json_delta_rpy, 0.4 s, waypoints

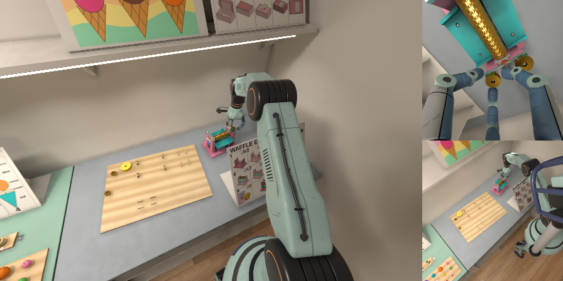R 613 -217 144, 0 0 -100, 54 -84 0, 34, tips 0 -25 147, 21 12 147, -21 13 147. Base. Camera 41 178 754, 63 -28 -72, -40 -91 0

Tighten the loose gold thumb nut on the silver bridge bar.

{"arm": {"position": {"x": 0.0, "y": -0.3, "z": 0.2}, "rotation": {"roll": 0.1, "pitch": 0.2, "yaw": 51.5}, "index": {"index_x": 0.1, "index_y": 0.0, "index_z": -0.1}, "middle": {"middle_x": 0.1, "middle_y": 0.3, "middle_z": -0.1}}, "base": {"forward": 0.0, "left": -0.2, "turn_left": 0.0}}
